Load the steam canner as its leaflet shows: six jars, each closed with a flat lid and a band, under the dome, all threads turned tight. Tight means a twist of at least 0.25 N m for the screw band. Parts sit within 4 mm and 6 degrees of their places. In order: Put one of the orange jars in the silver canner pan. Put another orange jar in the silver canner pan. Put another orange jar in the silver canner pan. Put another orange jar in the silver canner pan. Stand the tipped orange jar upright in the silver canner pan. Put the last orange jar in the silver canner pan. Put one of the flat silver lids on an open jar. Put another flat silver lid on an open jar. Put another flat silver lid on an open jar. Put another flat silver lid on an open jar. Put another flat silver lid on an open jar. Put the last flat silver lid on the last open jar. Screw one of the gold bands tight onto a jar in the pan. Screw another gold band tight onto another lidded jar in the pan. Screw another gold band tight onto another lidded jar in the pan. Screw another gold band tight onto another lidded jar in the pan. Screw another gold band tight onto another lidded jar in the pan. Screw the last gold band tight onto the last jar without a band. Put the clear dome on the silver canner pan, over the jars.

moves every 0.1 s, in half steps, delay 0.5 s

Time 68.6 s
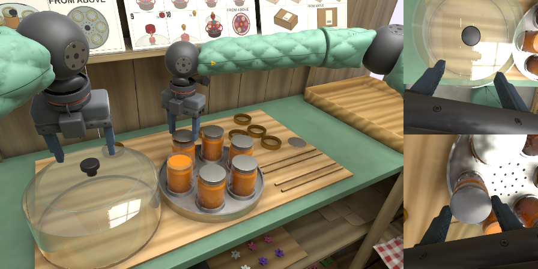C532 R493603413500600500588500453065e620540415 L451577353494598520596500529079e405546228

R515486507
R533480515e522494503
R567480531
R595484544
R614494554
R619500557e602514510
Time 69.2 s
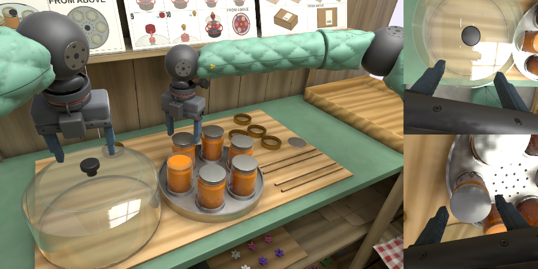C532 R493605413500600500588500453076e620540415 L451577353494598520596500529079e405546228

R620506554e600516506
R617510551e601518501
R619516552e600528500
R621520551500500500503e599530496
R620526548e595526491
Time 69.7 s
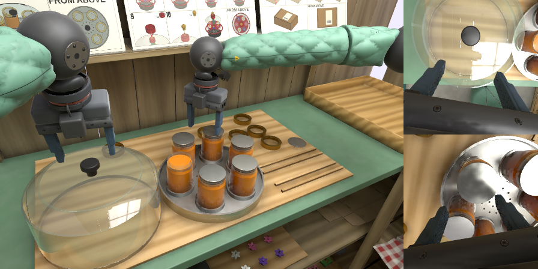C532 R511602421500600500588500453076e638539417 L451577353494598520596500529079e405546228

R622530547
R618532542
R618538544
R615542541e578532480
R614546539
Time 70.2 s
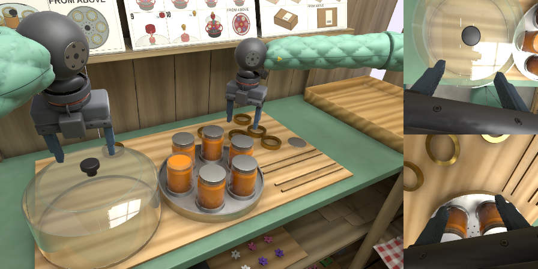C532 R541606435499600500588501453079e667543416 L451577352494598520596500529079e405546228

R606544534
R595542527
R571534521
R547522513e519514493
R523508504e504502499
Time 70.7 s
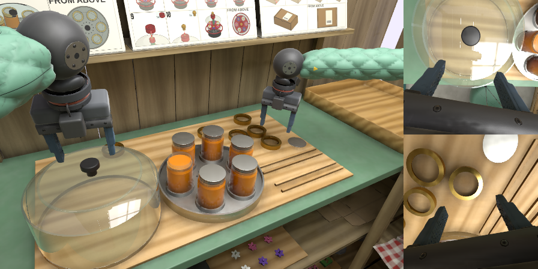C532 R571616446499600500588500453079e693551411 L451577353494598520596500529079e405546228

hold
hold
R500496500
hold
hold
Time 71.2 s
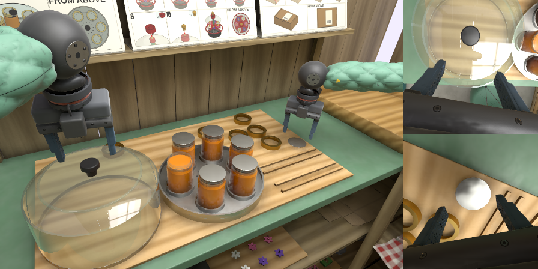C532 R592625453499600500588501453079e709557404 L451577353494598520596500529079e405546228

R499496498
hold
R499498498
hold
hold
hold
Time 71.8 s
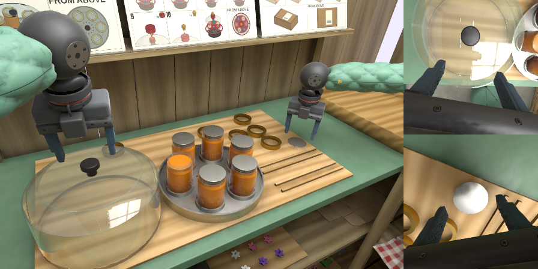C532 R593626453500600500588500453079e710557404 L451577353494598520596500529079e405546228

R501514497
R501530497
R503536497
R501530497
R501518497502500499500
R501508497502500499483
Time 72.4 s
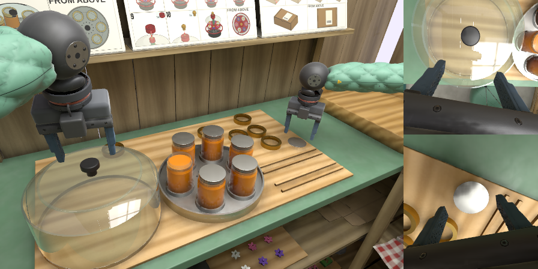C532 R593626453500600500588500453079e709557404 L451577353494598520596500529079e405546228

hold
hold
hold
hold
R500498500
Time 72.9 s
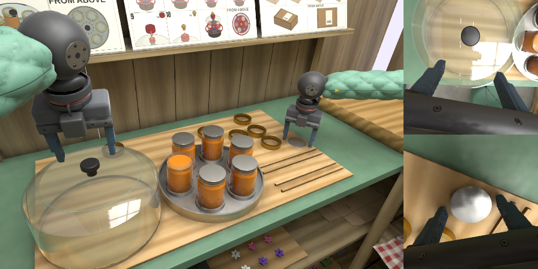C532 R593634453500600500588500453079e709560405 L451577353494598520596500529079e405546228

R500494500
R497478497
R488456491
R463434475e466470512
R436422460
R412420445
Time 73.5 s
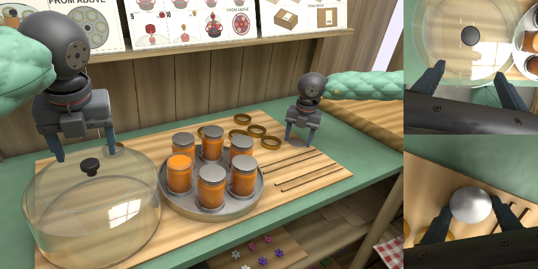C532 R593634453500600501588500453065e709560405 L451577353494598520596500529079e405546228

R403428440
R400438437e408462529
R395442434e406464528
R392450433e397466527
R392458431e394472524
